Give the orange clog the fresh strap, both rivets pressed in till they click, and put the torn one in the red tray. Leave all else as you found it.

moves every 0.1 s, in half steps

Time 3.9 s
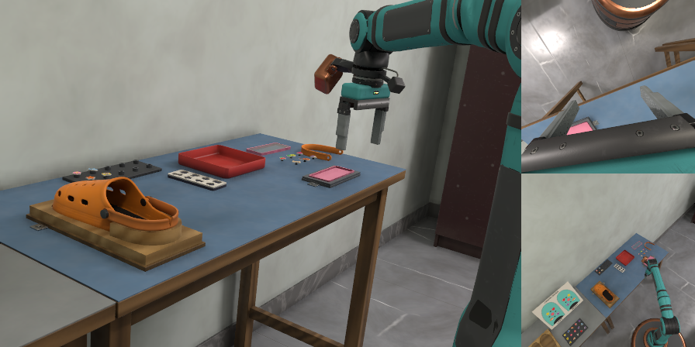C517 R558574560500600500427500431110

R500498497
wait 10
E508502
E528507
E557515
E588524
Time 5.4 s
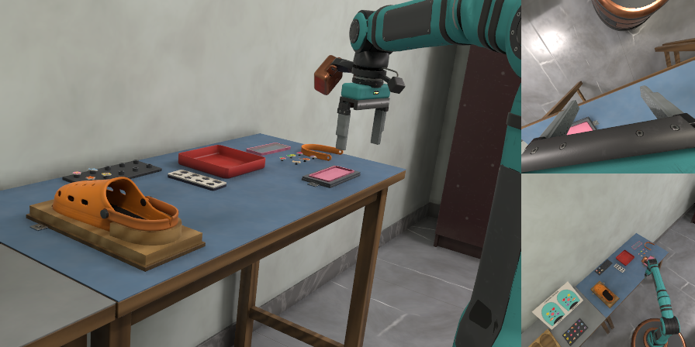C517 R558574560500600500427500431110

E616531
E640537
E657542
E667545
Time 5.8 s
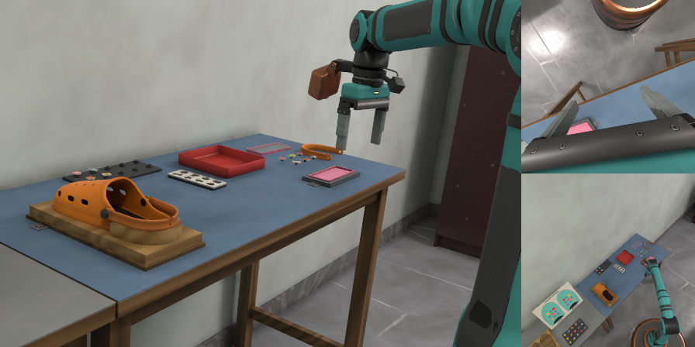C517 R558574560500600500427500431110

E668545
E662543
E647539
E625533
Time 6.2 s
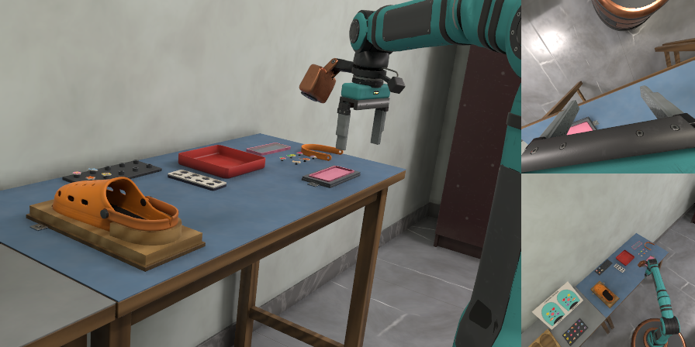C517 R558574560500600500427500431110

E597526
E564517
hold
hold
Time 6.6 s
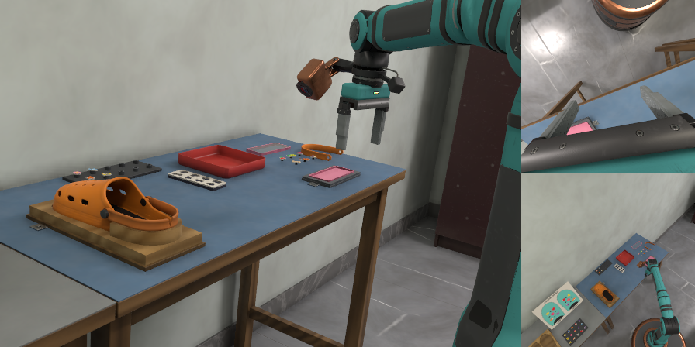C517 R558574560500600500427500431110

hold
hold
hold
hold
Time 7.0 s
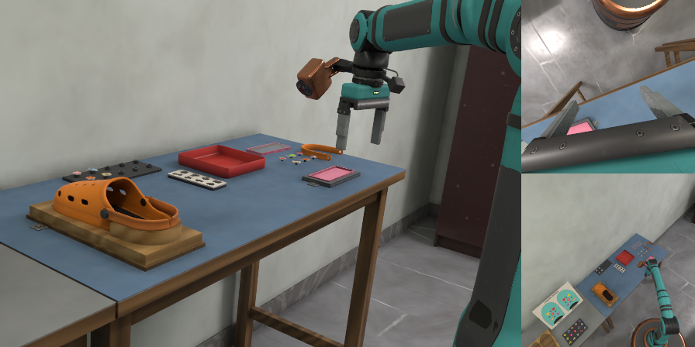C517 R558574560500600500427500431110

hold
hold
hold
hold
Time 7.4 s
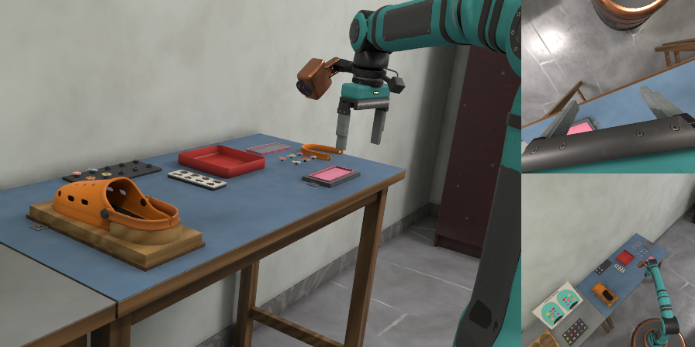C517 R558574560500600500427500431110

hold
hold
hold
hold
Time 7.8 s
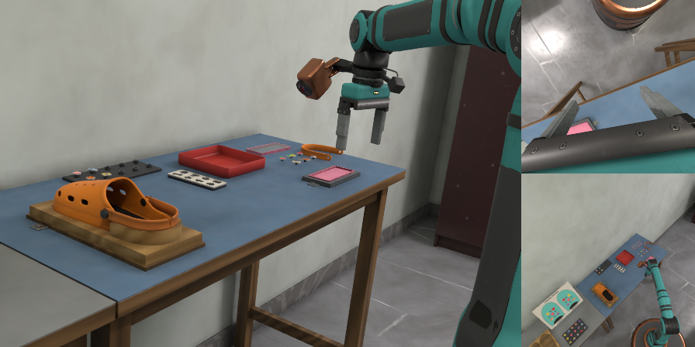C517 R558574560500600500427500431110

hold
hold
hold
hold
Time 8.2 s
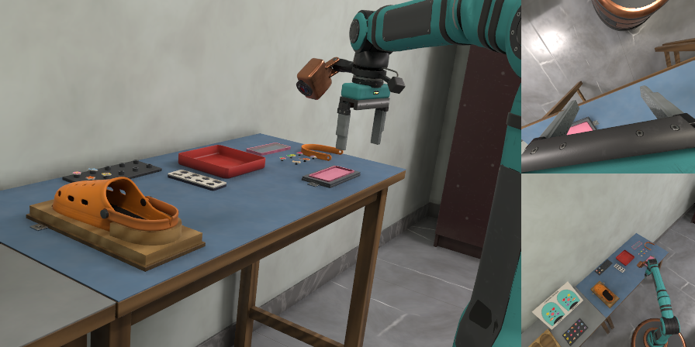C517 R558574560500600500427500431110

hold
hold
hold
hold
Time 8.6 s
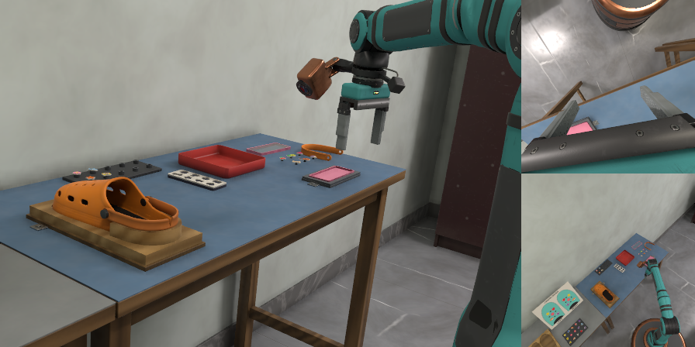C517 R558574560500600500427500431110

hold
hold
E498501
E483510
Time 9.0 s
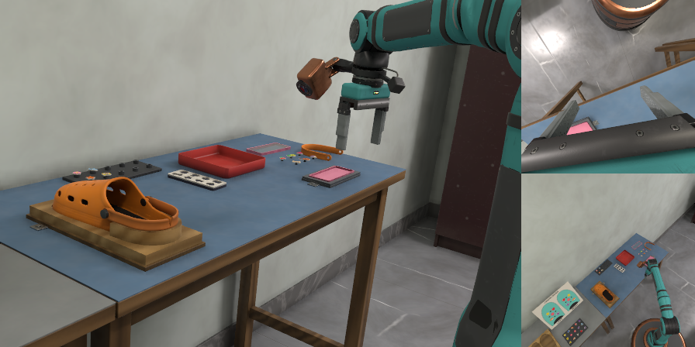C517 R558574560500600500427500431110

E455525
E420545
E389562
E369572
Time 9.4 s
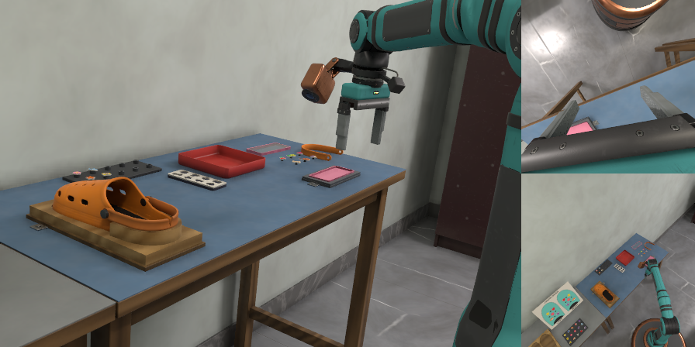C517 R558574560500600500427500431110

E365574
E377568
E405553
E441533
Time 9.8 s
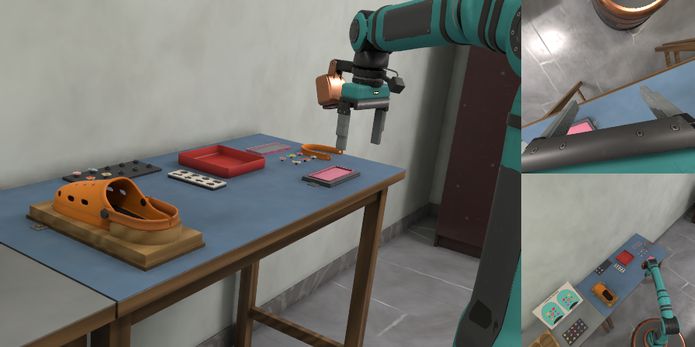C517 R558574560500600500427500431110

hold
hold
hold
hold
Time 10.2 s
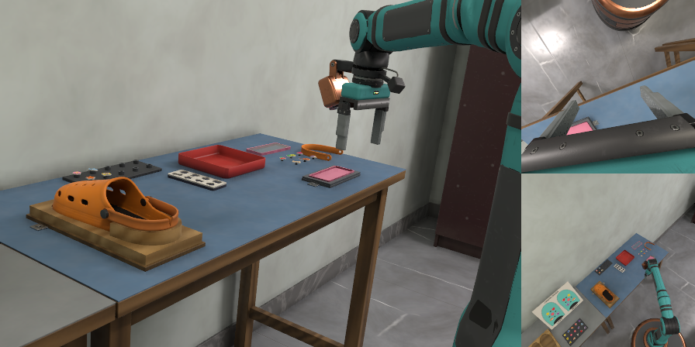C517 R558574560500600500427500431110

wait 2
R484498488503502503500
R465498476504504504500
R436498454509506508500
R413498438513510509500
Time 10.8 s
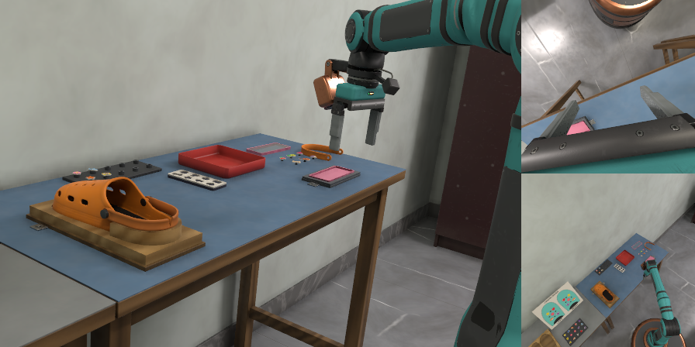C517 R553574557498600502426500433110

R392498426516512512500
R380500418516514515495
R375502415518514516500
R375504416517514517496
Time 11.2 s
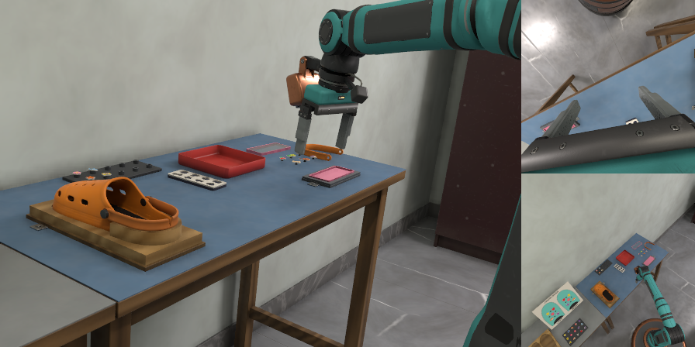C517 R534575544492599512421501439105

R375506416518512516500
R375510417518512516493
R376510416520514514500
R375512414519514515491
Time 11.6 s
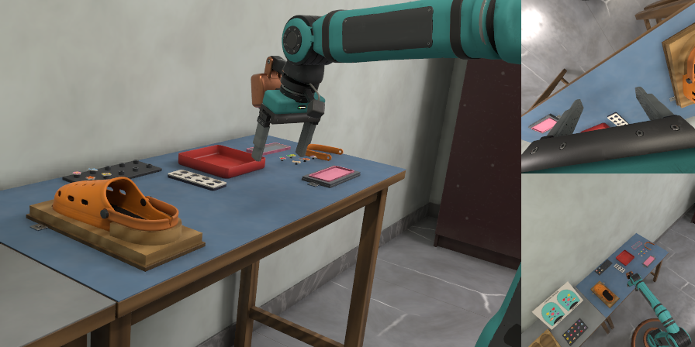C517 R512577530486596524416501445094

R374510415519514515500
R374512415519512514491
R374510418520512514500
R374510418518512513491
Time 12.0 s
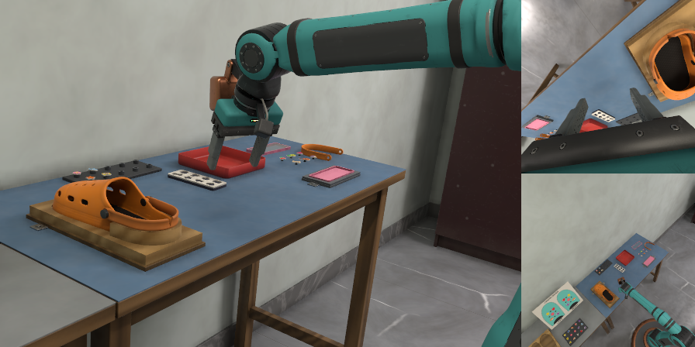C517 R491579516481591537412501452076

R375512416518514512500
R374512417519514512491
R374512416521512512500
R375512418520512509491
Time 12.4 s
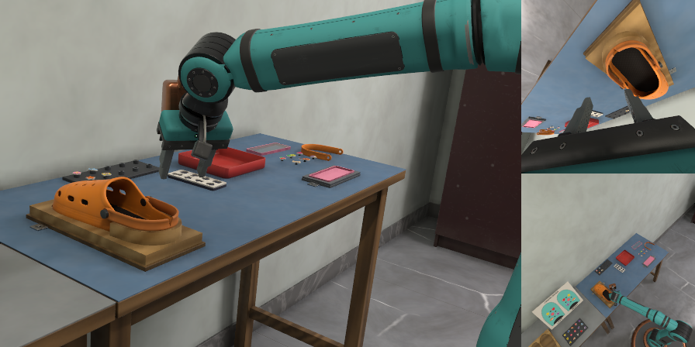C517 R469581502479585549408500460058

R381510422520512509500
R393510430518512508481
R417506444514508508500
R442504460509506505500
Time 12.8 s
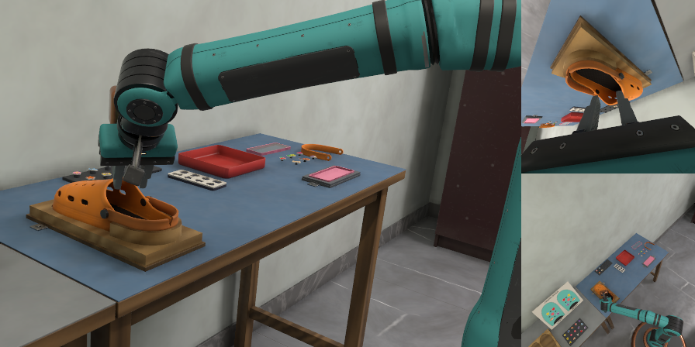C517 R450583489480578559406501467030

R469500479
hold
hold
hold
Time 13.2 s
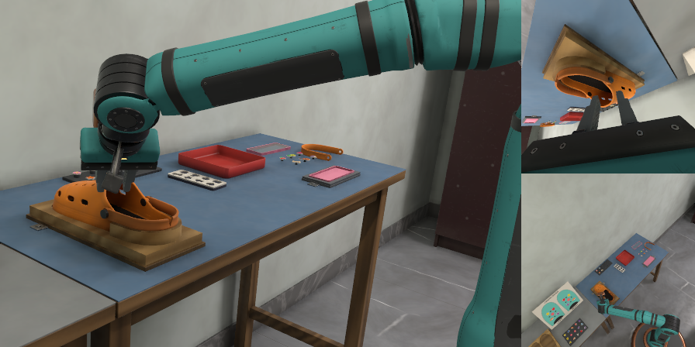C517 R446583487479577561405500468030

hold
hold
R504496499
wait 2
R504496501
hold
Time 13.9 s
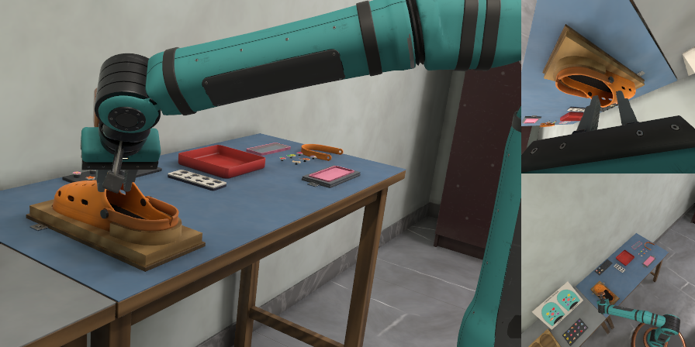C517 R446583487479577561405500468030

hold
hold
R503498499
R501498496 B500499500
R500498494 B501498500
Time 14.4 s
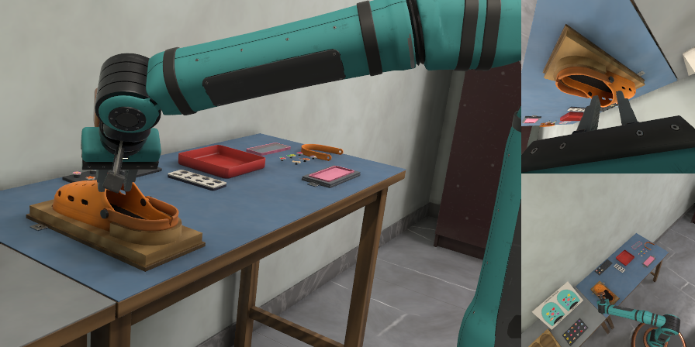C517 R446583487479577561405500468030

R498496493 B501496500
R497496490 B501495500
R496496488 B502494500
R495498484 B503493500
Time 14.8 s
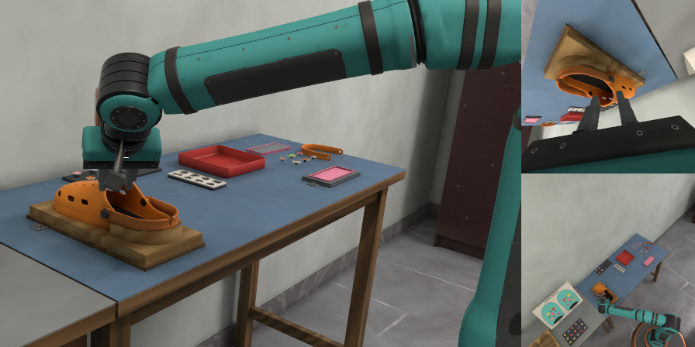C517 R447583487479577561405500468030

R491498482 B503492500
R492498480 B502491500
R489496477 B503490500
R489498477 B503488500
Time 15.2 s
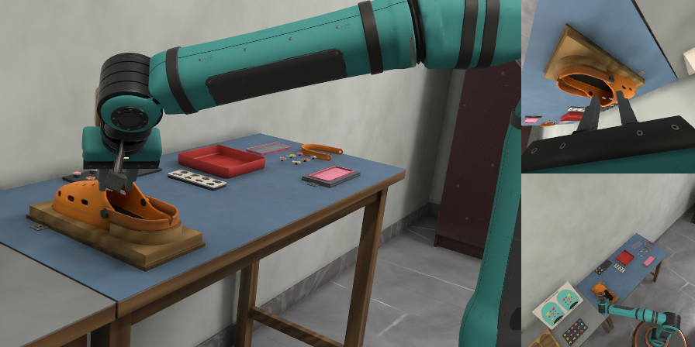C517 R447583487479577561405500468030

R487498475 B504487500
R486498472 B504487500
R485496470 B504487500
R483498469 B504486500
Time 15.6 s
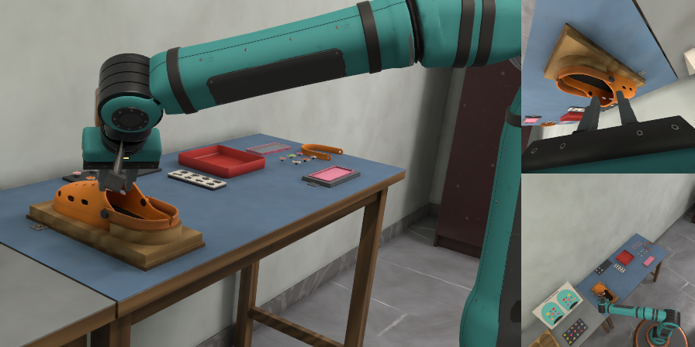C517 R446583487480577561405500468030

R484496467 B504485500
R484498467 B505484500
R484498465 B505484500
R482498465 B505484500
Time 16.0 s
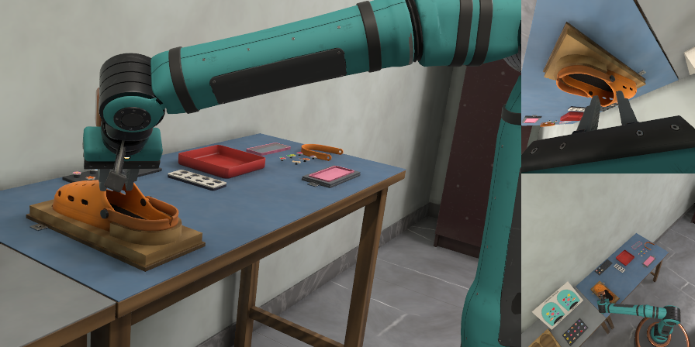C517 R447583487480577561405500468030

R481498462 B505483500
R481496464 B505483500
R481496464 B505483500
R481496464 B505483500
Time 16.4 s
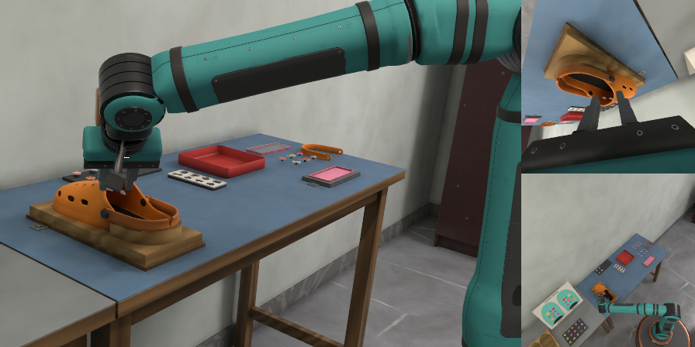C517 R447583487480577561405500468030

R481498464 B505483500
R482498465 B505484500
R482498465 B505484500
R482498464 B505484500
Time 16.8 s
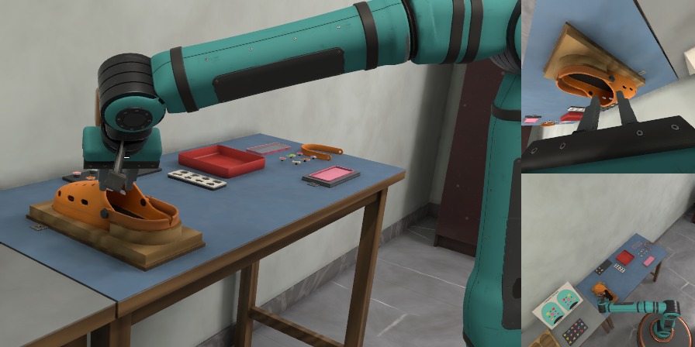C517 R447583488480577561405500468030

R484498465 B504484500
R484498467 B504485500
R484496467 B504486500
R483498469 B504486500
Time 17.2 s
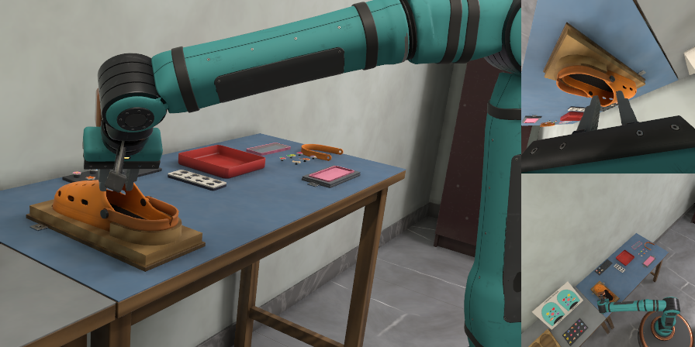C517 R447583487480577561405500468030

R486498472 B504487500
R489496475 B504488500
R489496475 B504489499
R489496477 B503490500
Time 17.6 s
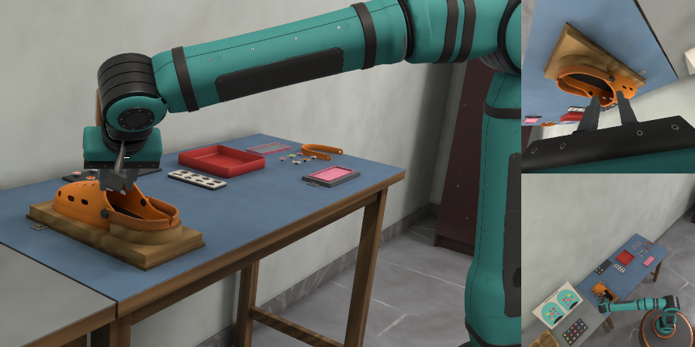C517 R447583488480577561405500468030

R490498480 B502491500
R492498480 B502492500
R495498484 B502493500
R496498488 B502494500
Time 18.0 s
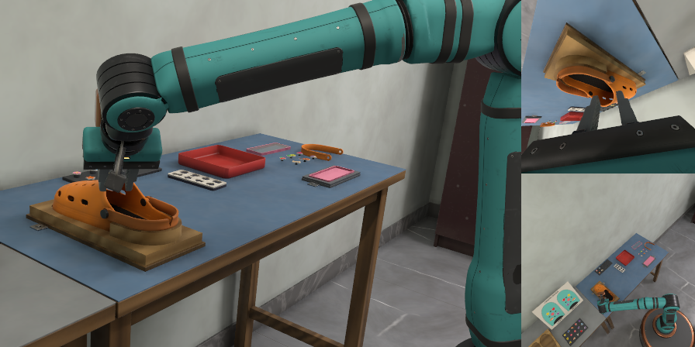C517 R447583487480577561405500468030

R497496491 B502495500
R496496492 B501496500
R498496493
hold
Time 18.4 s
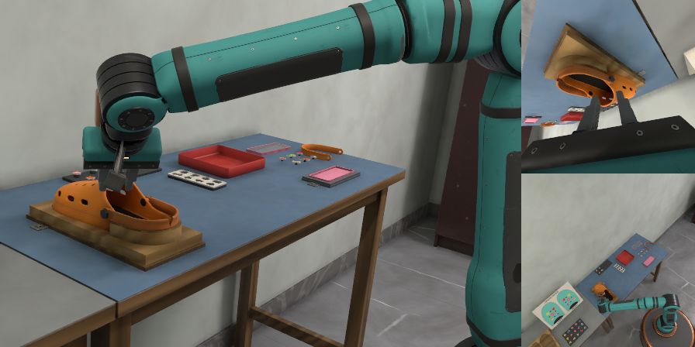C517 R447583487479577561405500468030

hold
hold
hold
R498498499500510500500
R494500498502520501500
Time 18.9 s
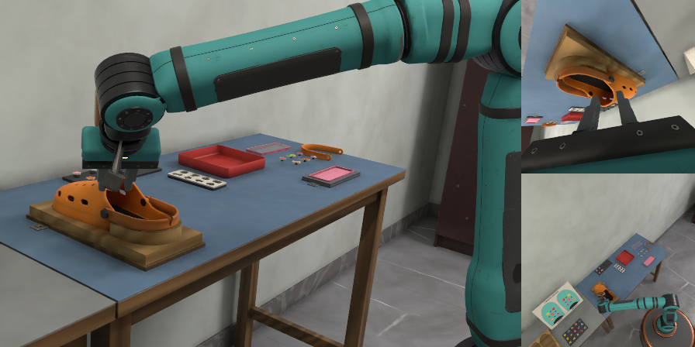C517 R446583487481577561404500471030

R487506496502538501500
R483510495504552501500
R479512495504566501500
R476514497506574499500
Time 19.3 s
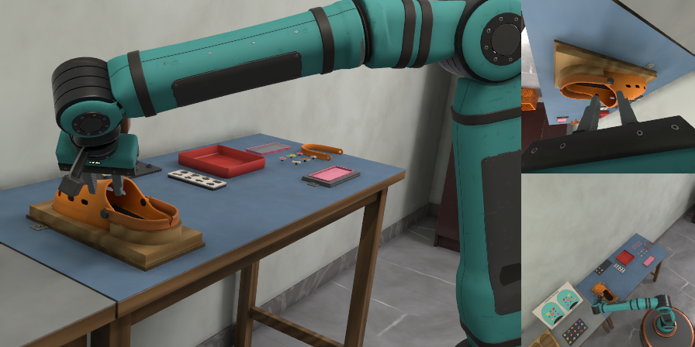C517 R443585486501576565400499502030

R476524501506574498500
R476534508508572497500
R480546514507566497500
R482550518507558496500
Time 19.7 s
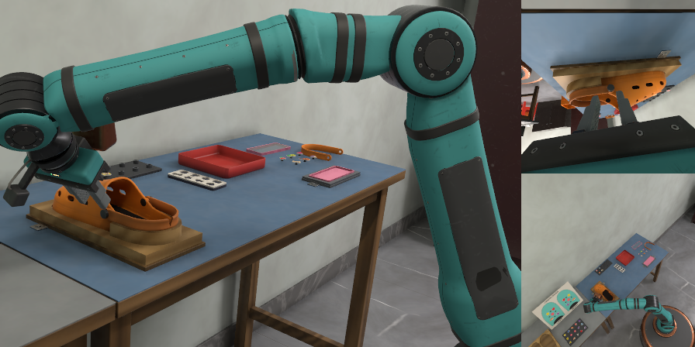C517 R438592487529573562409500542030

R487544516507546495500
R491532514505532497500
R497516507503518498500
hold
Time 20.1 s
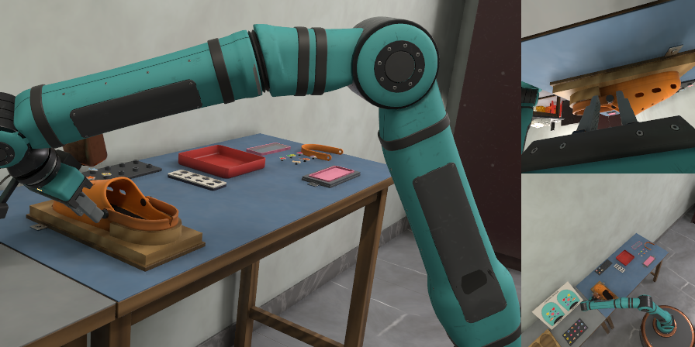C517 R437597489541570558419500558030

hold
hold
R507506507
R512512513
R517516520
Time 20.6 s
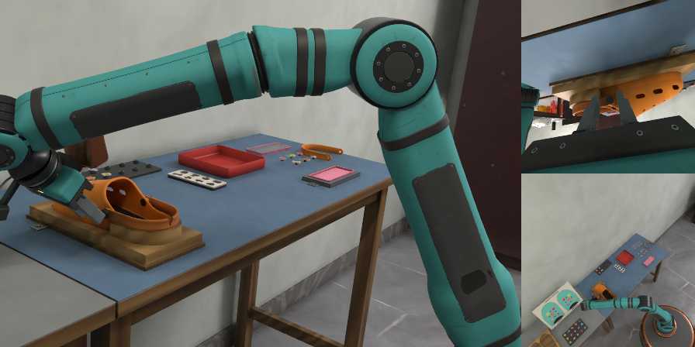C517 R437598490541570558419500558030

R519514523
R517510520
R514504517
hold
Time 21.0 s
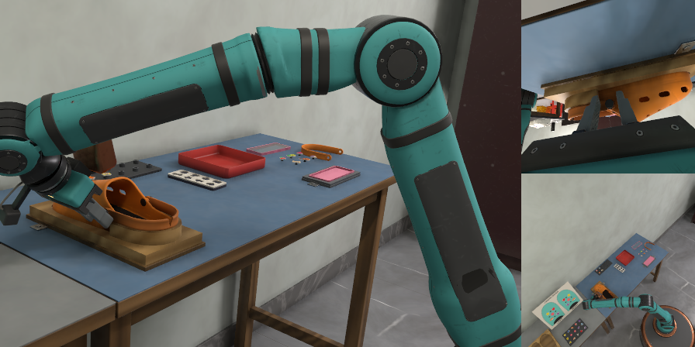C517 R440601494541570558419500558030

hold
hold
hold
R503498500498500501470
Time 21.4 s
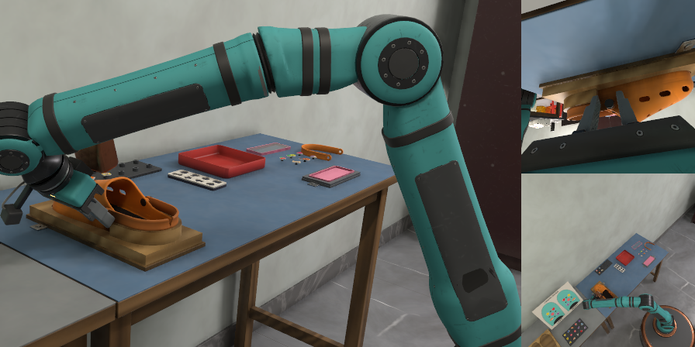C517 R440601494541570558419500558028

hold
hold
hold
R498496501
R489496505
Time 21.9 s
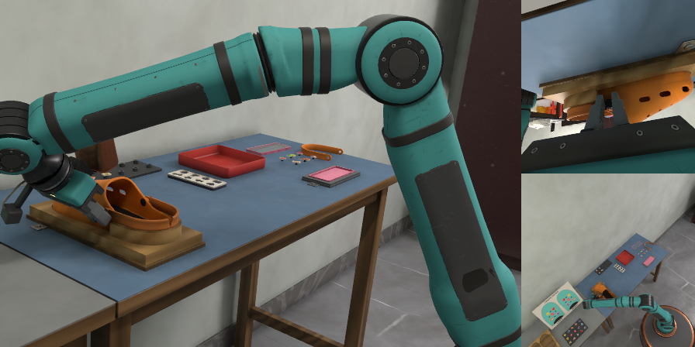C517 R440601495541571557419500558014

R488498501
R496498495
R496498481501498502500
R485498466
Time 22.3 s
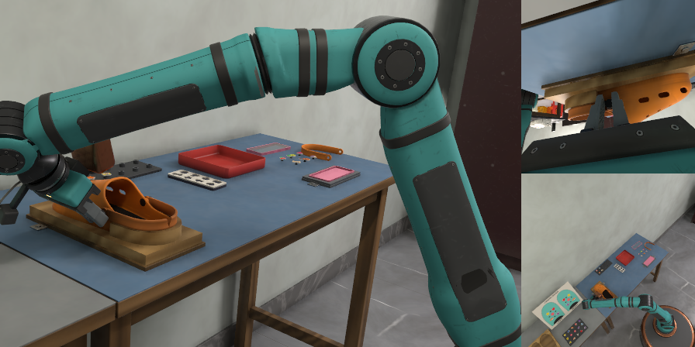C517 R439601493541571557419500559014

R480496462
hold
R496498491
hold
hold
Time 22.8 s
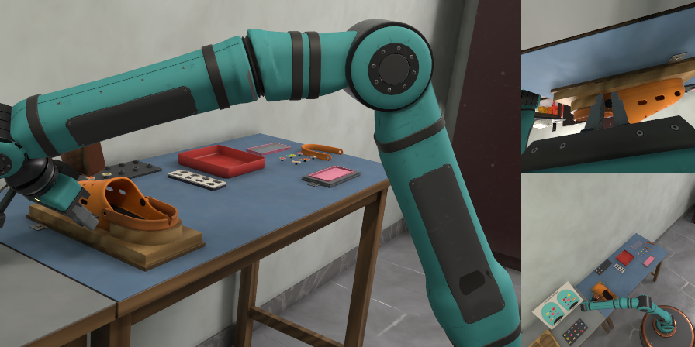C517 R436601489541571557419500559014

R502498496498490501509
R503498493495478504500
R502500486490460507500
R502504482484448508500
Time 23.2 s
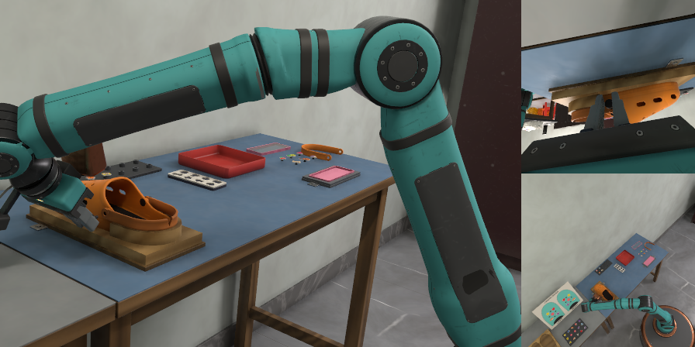C517 R436601488534573560413500550015

R502506476480436509500
R502506475477428508500
R502506476475424507500
R503506477474422502500
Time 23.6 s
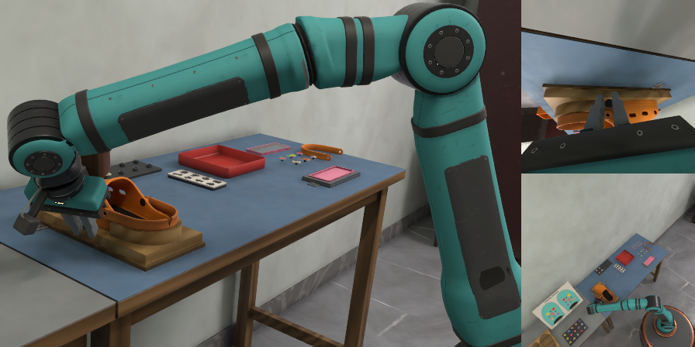C517 R436603484507581558401501511015

R503508475474422499500
R502508476474422498500
R503508476474422495500
R503506478475422492500
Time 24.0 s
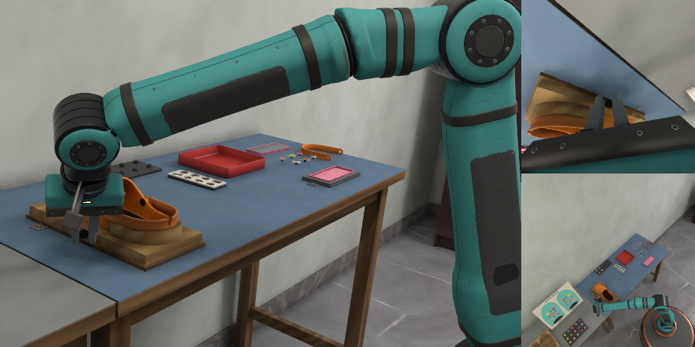C517 R436605480485589543406501465015

R503506480476422489500
R503508481480426487500
R501514484482434488500
R500522487486448488500
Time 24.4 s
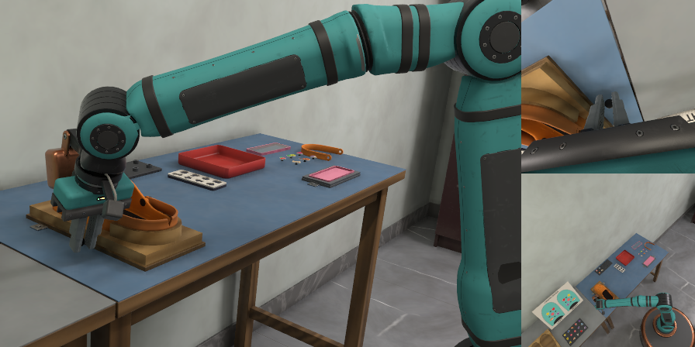C517 R436607476477595523430501428015

R502530493490466493500
R503530497
R504520499
R503508498500500500515
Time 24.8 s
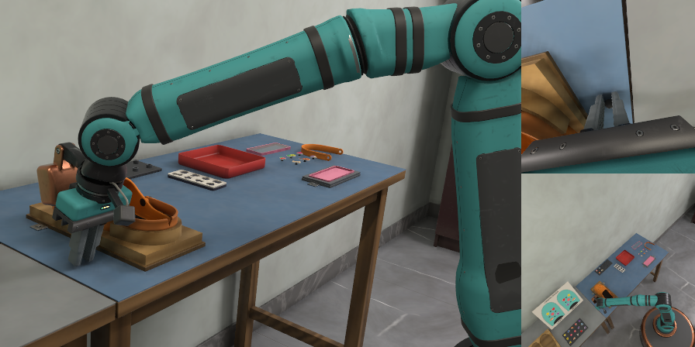C517 R436612475478596516442500419015

hold
hold
hold
hold
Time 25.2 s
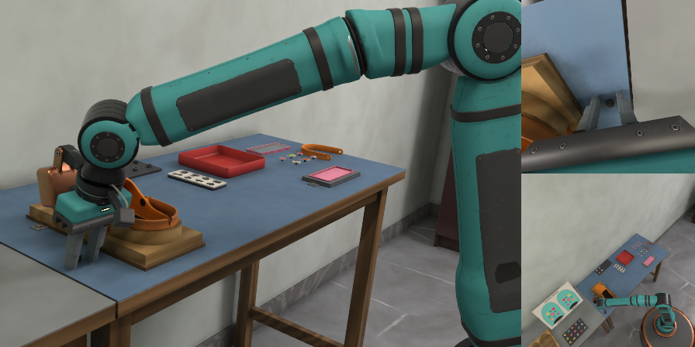C517 R436613475478596516442500419030

R503496500
hold
hold
R506480498504500505500
R510462497507498510500
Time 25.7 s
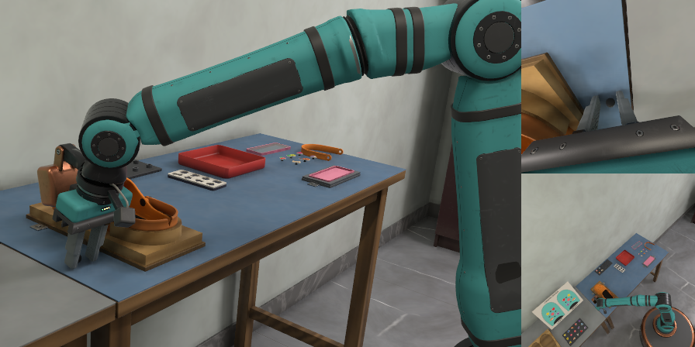C517 R436611475477596517442500419030

R518432502512492516500
R527410513514484522500
R535392529514472524500
R541388545512462526500
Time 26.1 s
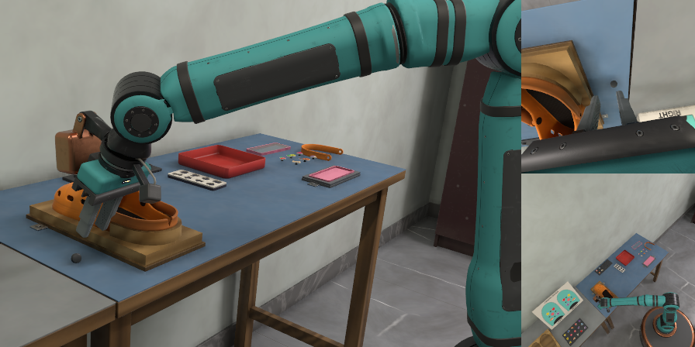C517 R441596478463591521451500413030

R546410561512452523500
R551438573508444520500
R551466578505442517500
R547482579503442516500
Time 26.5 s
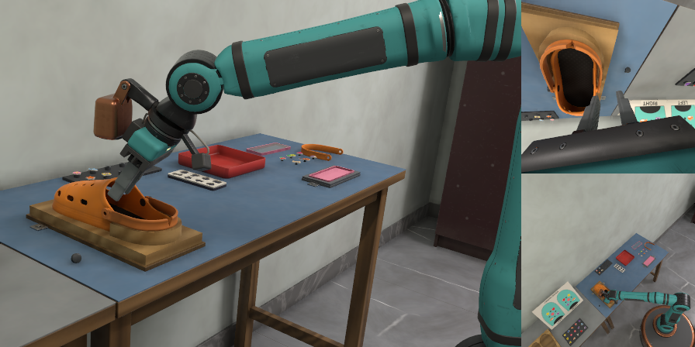C517 R449586490448585509482500402030

R544492576501444514500
R541496575502446512500
R542498574501448512500
R542498573500446512500
